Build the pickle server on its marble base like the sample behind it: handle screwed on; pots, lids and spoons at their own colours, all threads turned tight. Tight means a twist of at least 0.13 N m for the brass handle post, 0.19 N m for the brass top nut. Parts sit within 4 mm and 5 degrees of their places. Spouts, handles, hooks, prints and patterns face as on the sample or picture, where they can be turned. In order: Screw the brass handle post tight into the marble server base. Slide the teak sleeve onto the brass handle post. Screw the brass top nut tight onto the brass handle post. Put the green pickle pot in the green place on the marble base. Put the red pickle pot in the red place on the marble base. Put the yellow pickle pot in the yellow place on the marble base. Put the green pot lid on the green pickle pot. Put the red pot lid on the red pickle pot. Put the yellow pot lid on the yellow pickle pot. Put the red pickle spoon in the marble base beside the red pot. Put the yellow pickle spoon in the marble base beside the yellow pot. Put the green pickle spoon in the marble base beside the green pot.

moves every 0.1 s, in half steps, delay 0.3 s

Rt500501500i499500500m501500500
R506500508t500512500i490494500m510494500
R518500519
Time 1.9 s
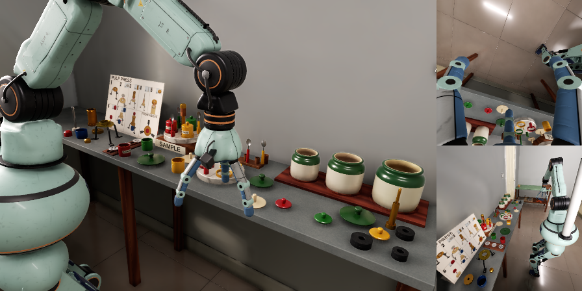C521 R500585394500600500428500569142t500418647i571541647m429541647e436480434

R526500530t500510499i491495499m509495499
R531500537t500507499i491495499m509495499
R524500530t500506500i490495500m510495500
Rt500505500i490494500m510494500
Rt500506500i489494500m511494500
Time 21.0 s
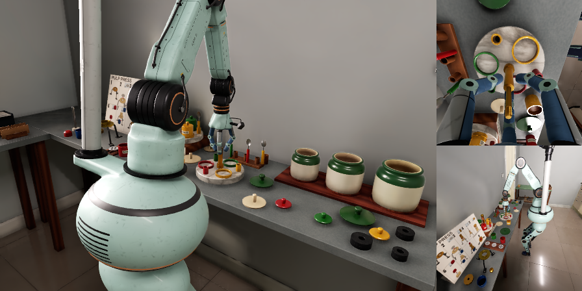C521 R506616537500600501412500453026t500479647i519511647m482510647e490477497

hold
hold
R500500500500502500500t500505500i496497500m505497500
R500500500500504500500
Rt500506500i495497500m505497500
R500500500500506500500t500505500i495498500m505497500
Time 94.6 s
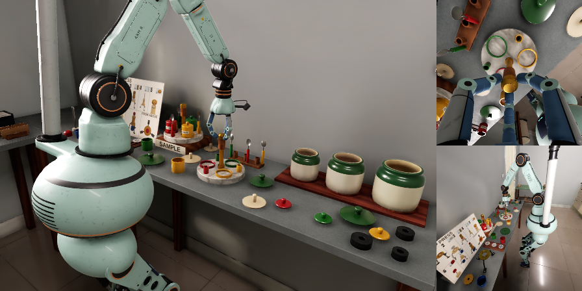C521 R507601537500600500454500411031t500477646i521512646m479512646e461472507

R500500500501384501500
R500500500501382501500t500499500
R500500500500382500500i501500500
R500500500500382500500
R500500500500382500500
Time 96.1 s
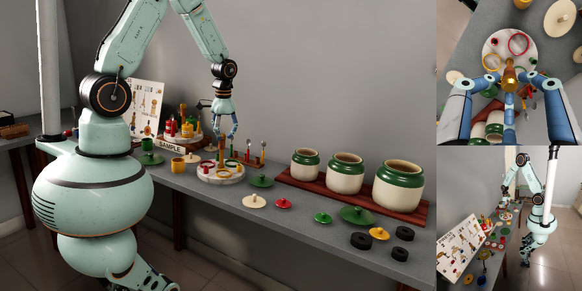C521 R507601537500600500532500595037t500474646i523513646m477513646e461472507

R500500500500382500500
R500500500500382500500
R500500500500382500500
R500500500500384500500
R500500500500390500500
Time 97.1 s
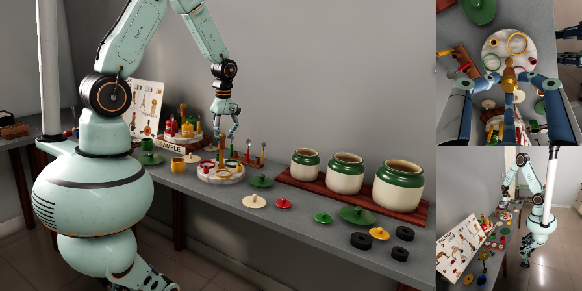C521 R507601537500600500400500493037t500474646i523513646m477513646e461472507

R500500500500502500500
R500500500500504500500t500505500i496498500m504498500
R500500500500506500500t500505500i496498500m504498500
R500500500500520500500t500499500i496498500m499500500
R500500500500540500500t500499500i498499500m499500500
R500500500500572500500t500507498i493496497m507495497
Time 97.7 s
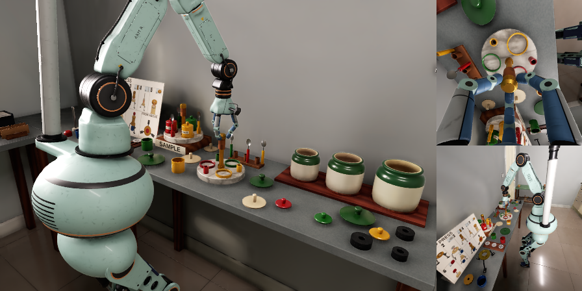C521 R507601537500600500400500495027t500479647i519511647m481512647e461472507

R500502500500600500500t500512495i487493493m514491493
R500502500500614500500t500510496i488494494m513492494
R500500500500618500500t500510495i486494493m513491493
R500500500500616500500t500512495i484493492m515490492
R501500501500616500500t500513494i483492491m517488491
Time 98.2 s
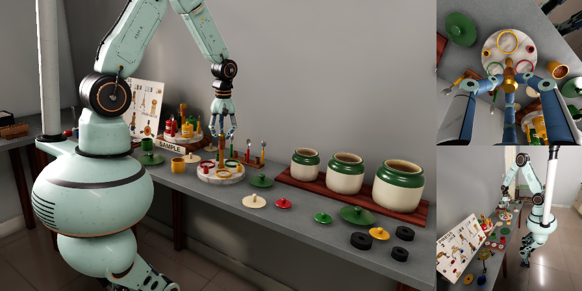C521 R507601537500600500416500555025t500480646i518509646m482512646e461472507

R501500501500618500500t500514494i481492490m519487490
R501500501500616500500
R500500500500618500500m518488490
R501500499500616500500i480493490
R501500499500618500500
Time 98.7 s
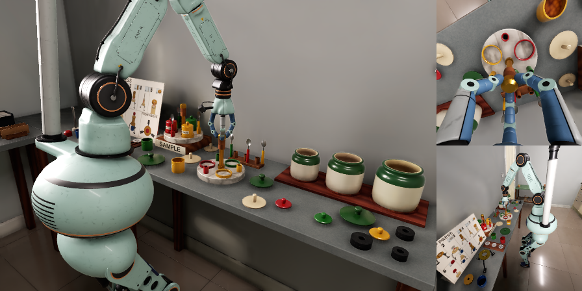C521 R507602537500600500512500599024t500481646i518508646m483512646e461472507

R503500500500616500500
R501500499500618500500
R501500499500618500500
R501500499500618500500
R501500499500616500500
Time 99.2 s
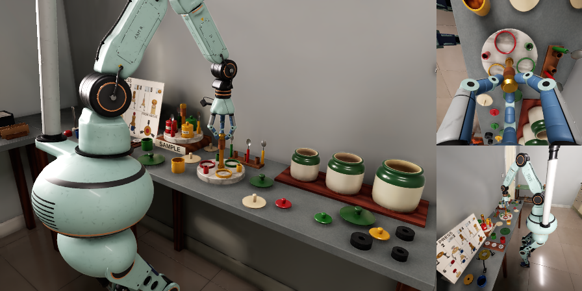C521 R507602537500600500594500535024t500481646i518508646m483512646e461472507

R501500499500616500500
R500500497500618500500t500514493i479494490m517487490
R500500497500616500500
R500500497500616500500
R500500497499618501500
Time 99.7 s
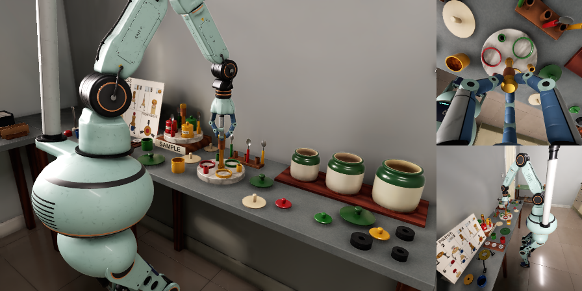C521 R507602537500600500572500431024t500481646i518508646m483512646e461472507

R499500499497616500500
R499500499499616499500
R499500499500610500500
R499500499500568500500
R499500499500526500500i481494490m519488489
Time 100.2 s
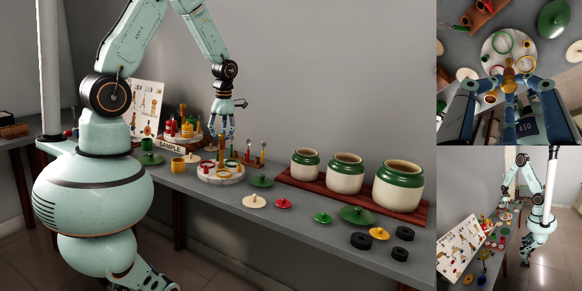C521 R508602537500600500460500408024t500481646i517509646m482511646e461472507

Rt500512494i484496492m516489491
Rt500514494i482495491m518488490
Rt500511495i486495493m514491492
Rt500504499i495498498m505497498
R499500501500494500500t500499500i501500500m499501500
R499500501500478500500t500497500i503502500m498502500
R497500500500458500500t500495500i504503500m496502500
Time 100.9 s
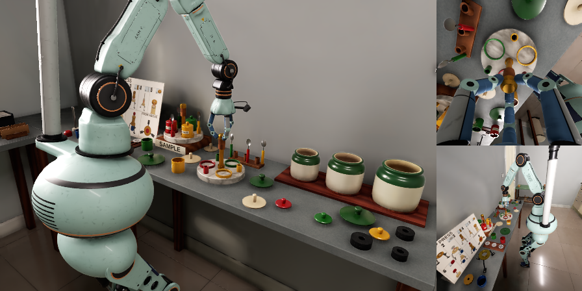C521 R508602537500600500434500425024t500480646i517509646m482511646e461472507

R499500501500426500500
R500500500500398500500m498501500
R500500500500388500500i502501500
R500500500500384500500t500499500i501501500
R500500500500384500500i501501500
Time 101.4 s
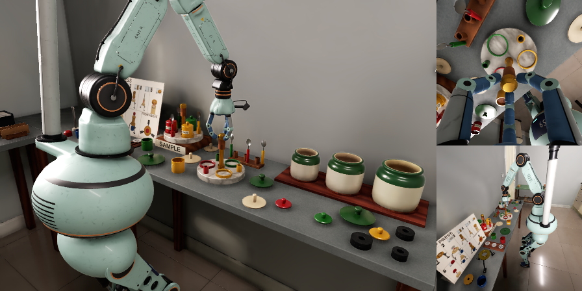C521 R507602537500600500463500407034t500475647i521511646m478513647e461472507

R500500500500384500500
R500500500500382500500
R500500500501382501500m499500500
R500500500501382501500
R501500501500384500500
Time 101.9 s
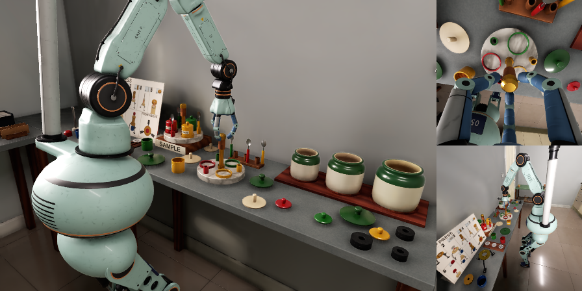C521 R507602537500600500573500432037t500473647i523513646m477514646e461472507

R500500500500384500500
R500500500500384500500
R500500500500382500500
R500500500500384500500
R500500500500384500500
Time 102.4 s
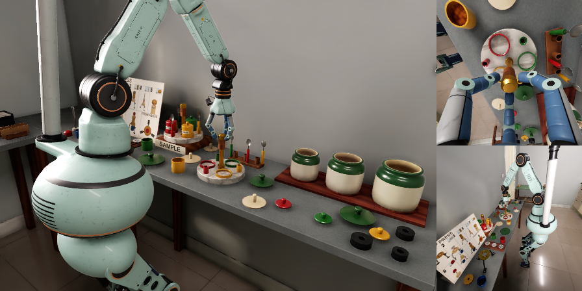C521 R507602537500600500597500525037t500473647i523513646m477514647e461472507

R500500500500384500500
R500500500500382500500
R500500500500384500500
R500500500500386500500
R500500500500384500500
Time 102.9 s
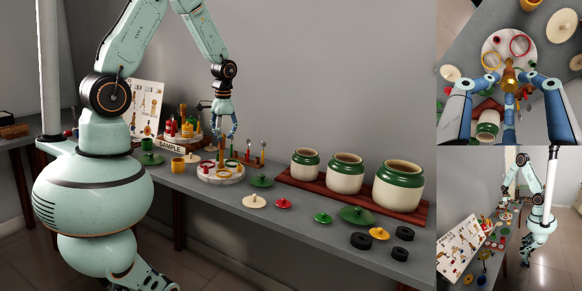C521 R507602537500600500521500598037t500473647i523513646m477514647e461472507

R500500500500382500500
R500500500500382500500
R500500500500384500500
R500500500500390500500
R500500500500432500500
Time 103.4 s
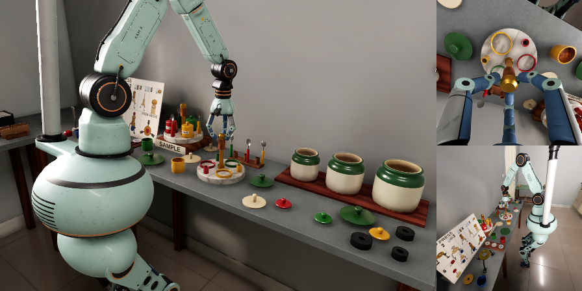C521 R507602537500600500422500562037t500473647i523513646m477514647e461472507

R500500500500476500500
R500500500500496500500
hold
Rt500505500i496498500m504497500
R500500500500502500500
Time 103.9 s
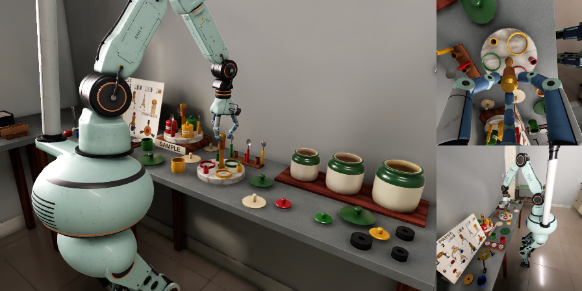C521 R507602537500600500400500493037t500473647i523513646m477514647e461472507

Rt500505500i496498500m504498500
R500500500500504500500t500505500i496498500m505498500
R500500500500506500500t500501500i496498500m504498500
R500500500500520500500i500501500m504497500
R499500499500538500500t500507497i493496497m506496497
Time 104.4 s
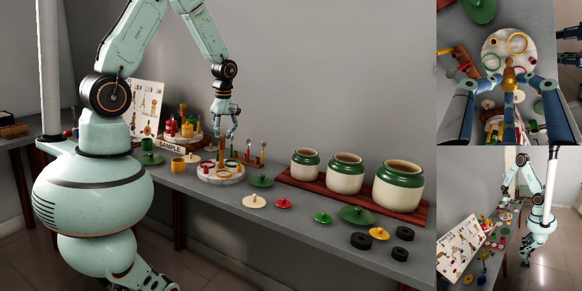C521 R507602537500600500400500494028t500478647i519511646m481511647e461472507

R500502500500572500500t500513495i486492493m513492493
R500502500500602500500
R500500500499614499500t500513495i486492493m513492493
R499500499499618499500t500514494i484491492m515490492
R499500499500616500500t500515493i482490490m517489490
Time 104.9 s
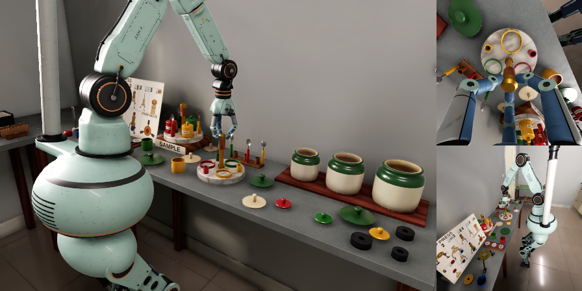C521 R507602537500600500406500535024t500480647i518510646m483510647e461472507

R500500500500616500500t500516492m518489489
R500500500500618500500
R500500500500616500500
R500500500500616500500
R499500501500618500500
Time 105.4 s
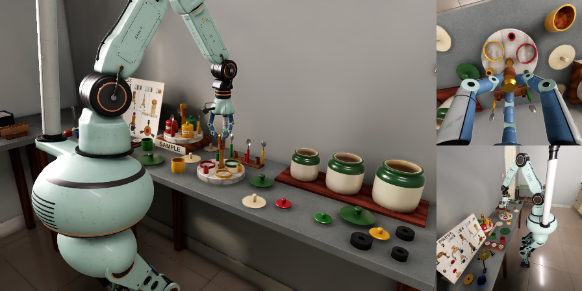C521 R507602537500600500490500599023t500481647i517510646m483510646e461472507

R499500501500618500500
R500500500500618500500
R500500500500616500500
R500500500500618500500
R500500500500618500500
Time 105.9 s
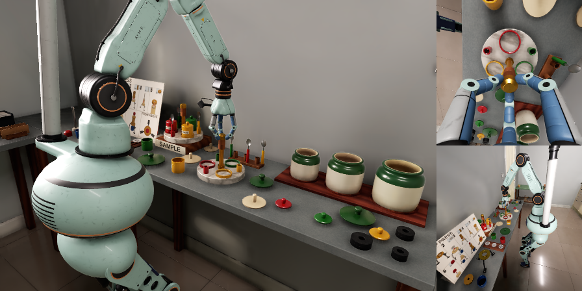C521 R507602537500600500584500554023t500481646i517510646m483510646e461472507

R500500500499616499500
R500500500499616499500
R500500500500616500500
R500500500500618500500
R500500500500618500500
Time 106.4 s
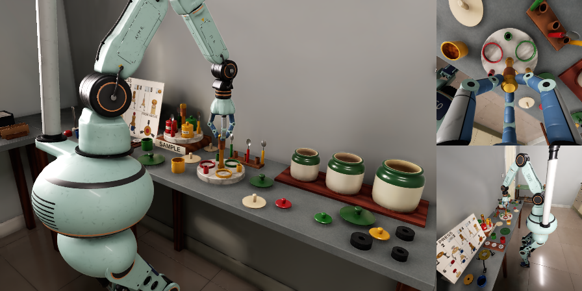C521 R507602537500600500580500440023t500481646i517510646m483510646e461472507

R500500500499616499500t500515493i481490490m517487490
R500500500499618499500
R500500500500618500500i479493490m514485490
R501500499500456500500i477496489m511483490
Ri475501490m509479491
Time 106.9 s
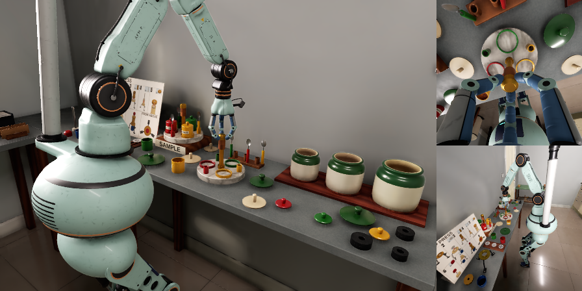C521 R507602537500600500493500400023t500481646i520507646m486513646e461472507

hold
Ri481495491m515482489
hold
hold
R497502500t500519490i478491487m522481484
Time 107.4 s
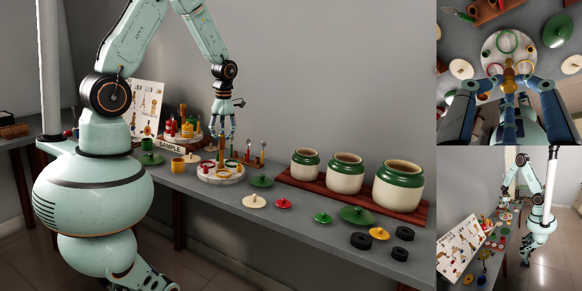C521 R508602537500600500502500400023t500481646i516509646m482511647e461472507

R497506500500504500500t500520490i477491486m523480483
R497508500i476491486
R496508499500504500500
R496508499499512501500
R497508500499522501500
R496508502500528500500
R496508502500530500500i476493487m521478484
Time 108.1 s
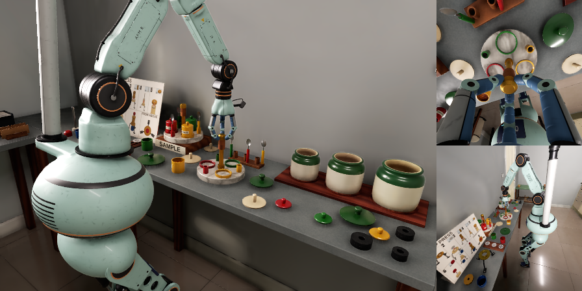C521 R508602537500600500497500400023t500481646i516508645m482511646e461472507

R497508500500532500500
R497506500500532500500i474496486m519475484
R501500501500494500500
Ri472499487
R499502501500496500500m518474484
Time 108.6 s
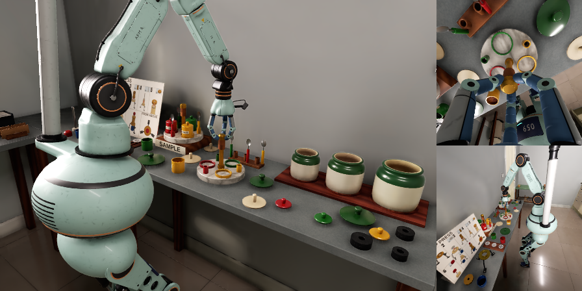C521 R507602537500600500474500403023t500481646i518505645m485514645e461472507

R499502501
hold
Rt500515493i481494490m517481488
R499500501t500505498i493499497m506493497
Rt500499500i501501500m499500500
R500498500t500497500i502502500m497501500
R500494500t500495500i503503500m495501500
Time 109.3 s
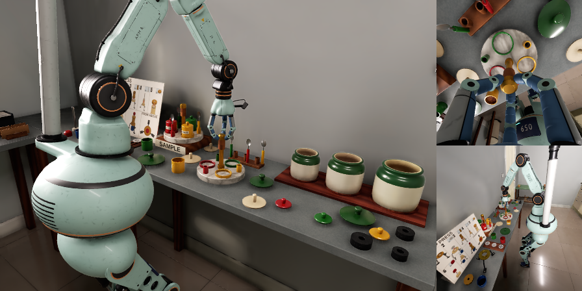C521 R507602537500600500480500402023t500481646i517507645m484513646e461472507

R500478500t500482500i514511500m483506500
R499458501500496500500t500481500i517512500m481507500
R494436503499472501500i513509501m487505500
R485428510499446501500
R461446529499432501500
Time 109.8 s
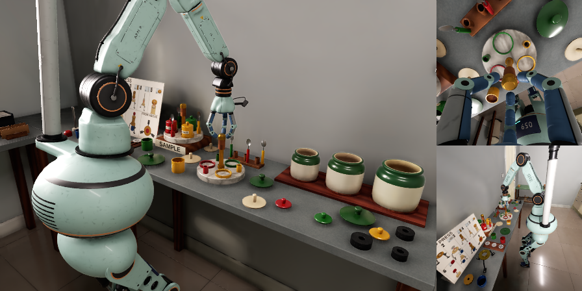C521 R507599537500600500480500402047t500468647i527514646m473518646e460471506

R435472549496426502500i500501500
R414498565496414502500
R403518571496408502500
R399528572496404502500
R396528575496402502500
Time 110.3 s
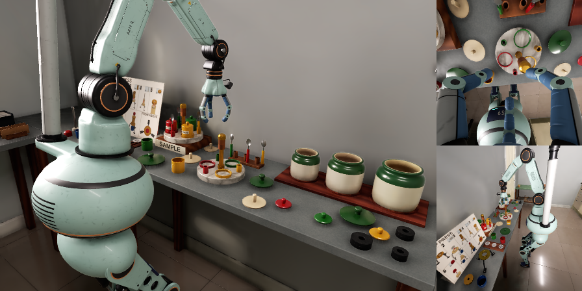C521 R494586547500600497545497411067t500459646i536520647m464521646e447465504

R398528574499404501500
R396528573499404501500
R395528574499402499500
R398530574499404499500
R399532575499404499500
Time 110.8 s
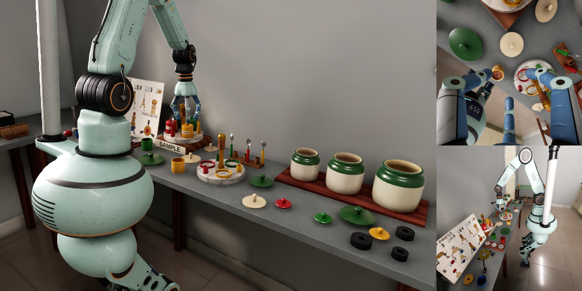C521 R469592565504600495596495473067t500459646i536521647m464521646e442467512

R399534572500402500500
R400540571501404499500
R405546569503406497500
R413554564501408499500
R430558555503420500500
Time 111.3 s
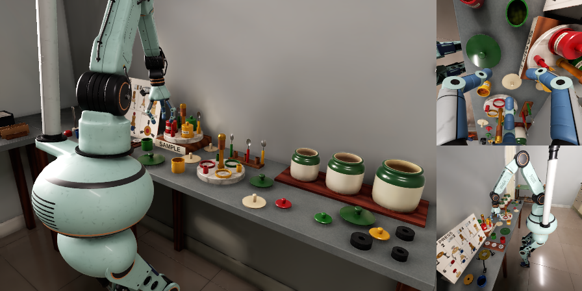C521 R440601584510600499579493560067t500459646i536521647m464521646e433473526

R452560540503438500500
R471558525503454500500
R489546512501476501500
R497532506
R501518501
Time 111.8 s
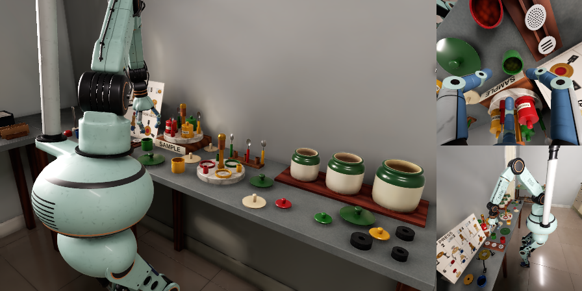C521 R421616599510599508518491598067t500459646i536521647m464521646e423484541

R500510500
hold
hold
hold
R503502500497464500500
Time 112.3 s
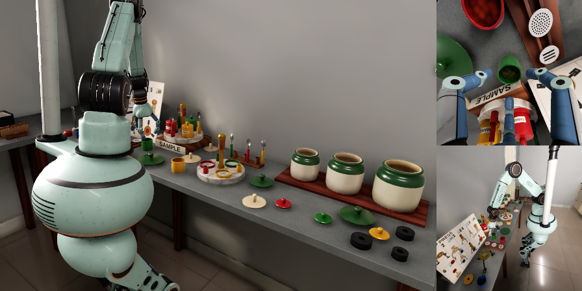C521 R420622600508599509512490599067t500459646i536521647m464521646e423489545

R501506501494426497500
R500508500494416497500
R500508500494414497500
R501508501494412495500
R501508501494412495500
R500510500496416493500
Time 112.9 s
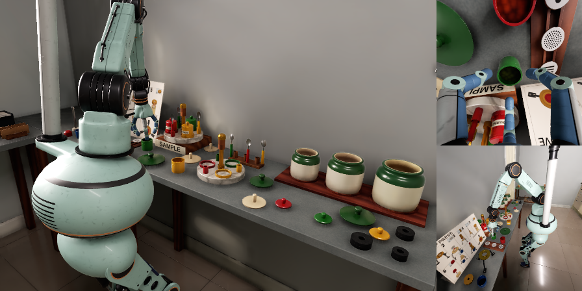C521 R420623600506599509469493595067t500459646i536521647m464521646e423489546

R500512500497422494500
R499520499498452496500
R500528500
R499528501500498500500
R500524500
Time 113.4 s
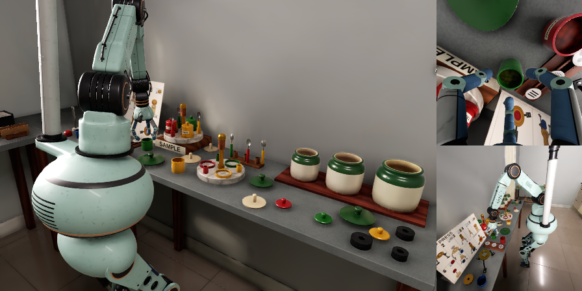C521 R420626600504600508408501540067t500459646i536521647m464521646e424492548

R500512500
R500504500
hold
hold
Rt500505500i496497500m504497500
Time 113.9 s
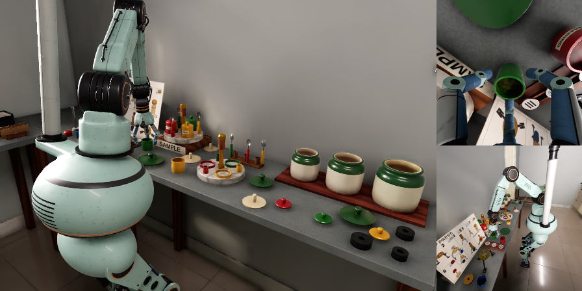C521 R420632600505600508407501537067t500459646i536521647m464521646e424495551

R500502500
Rt500505500i495498500
Rt500505500i495498500m504498500
Rt500505500i495498500m504498500
Rt500505500i496497500m504498500
Rt500505500i500499500m501500500
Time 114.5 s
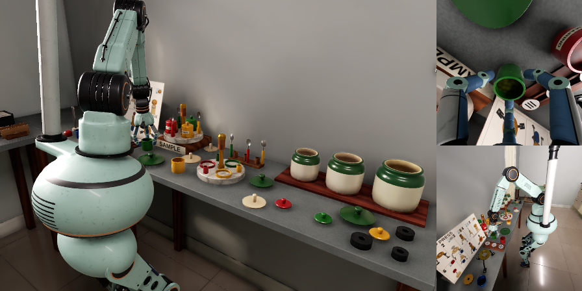C521 R420633600505600508407501538058t500463647i532518647m467519646e424496551

R500496500t500503499i495497498m504498499
R499478499t500508497i487493495m512493496
R497456497500502500500t500514495i480489492m519488493
R497432494500514500500t500515495i480489492m520488492
R498412490500532500500m519489492
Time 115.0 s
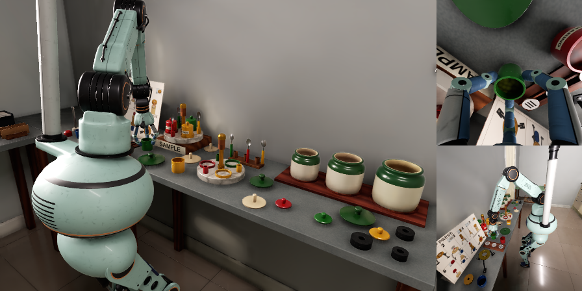C521 R420632600505600508407501538050t500468647i529517647m470518647e424495551

R509392484500560500500
R525384477500584500500m519490492
R555398462500596500500
R586420449499600499500
R604446444497600500500
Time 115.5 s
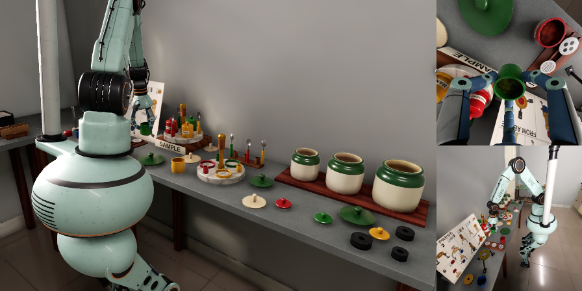C521 R421609597507599507425501566048t500469646i527516646m471516646e424482539

R613464441499600501500
R617476440499600499500
R618478441499598499500
R620480440499598499500
R620480440499598499500
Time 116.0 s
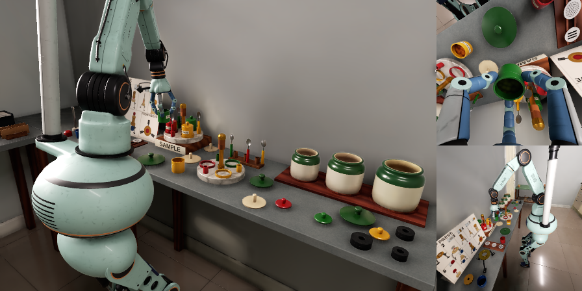C521 R447592583509600499509501600048t500469646i527516646m471516646e432470522

R620480440499598499500
R620478440499600499500
R618478438499598499500
R617480440499596499500
R618480438497598497500
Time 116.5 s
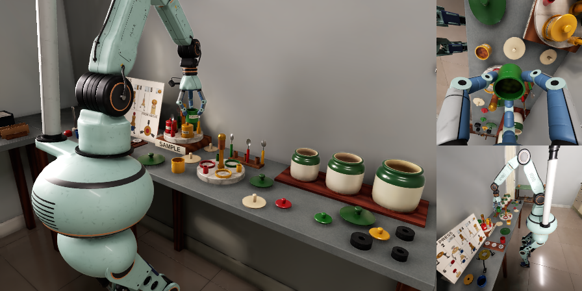C521 R479586566503600491586502551048t500469646i527516646m471516646e443468514

R611486443497592497500
R596504450499582499500m520491493
R577530459499572499500
R546564477500558497500
R520592491500544497500
